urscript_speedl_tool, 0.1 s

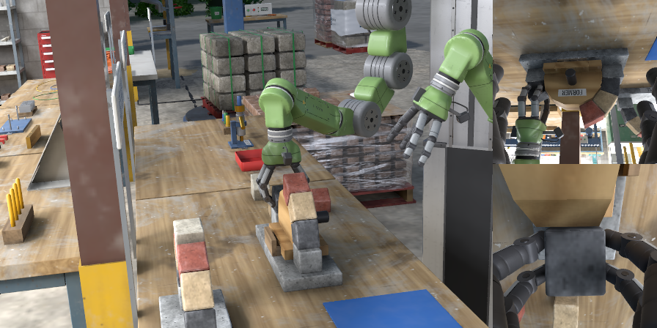R 59 541 1593, 0 100 0, -98 0 -18, 44, tips 18 -30 146, 18 30 146, -18 30 146, -18 -30 146. L 338 403 1491, -53 85 -2, 4 0 -100, 126, tips 19 74 147, 18 -74 147, -18 -75 147, -18 74 147. Base. Camera 652, -2 27 96, 100 6 0

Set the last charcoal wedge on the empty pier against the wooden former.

speedl(in_tool([0.007, 0.005, -0.008, -0.03, 0.00, 0.00]), a=5) # right
rq_move(197) # right
set_thumb([0.000, 0.000, 0.000]) # right
set_index([0.000, 0.000, 0.000]) # right
set_middle([0.000, 0.000, 0.000]) # right
set_ring([0.000, 0.000, 0.000]) # right
speedl(in_tool([0.000, 0.000, 0.000, 0.00, 0.00, 0.00]), a=5) # left
rq_move(0) # left
set_thumb([0.000, 0.000, 0.000]) # left
set_index([0.000, 0.000, 0.000]) # left
set_middle([0.000, 0.000, 0.000]) # left
set_ring([0.000, 0.000, 0.000]) # left
set_base([0.000, 0.000, 0.00])
